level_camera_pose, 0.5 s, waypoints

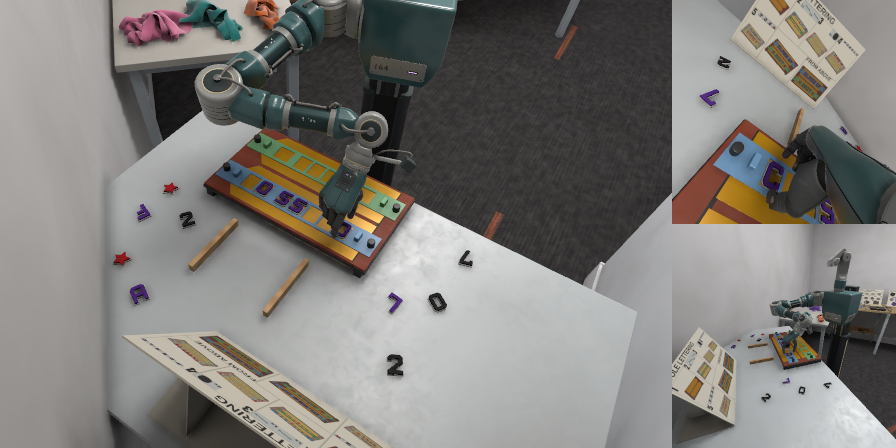R 70 855 654, -1 100 0, -53 -1 -85, 32, tips 15 14 125, 15 79 125, 7 43 74, -10 40 66, -21 39 60. Base. Camera 886, 5 79 61, 100 -6 0
R518714413499600500447499415032t500500500i500500500m500500500r500500500l500500500 B500500500

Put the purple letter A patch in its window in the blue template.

R475712398492600500488499401032
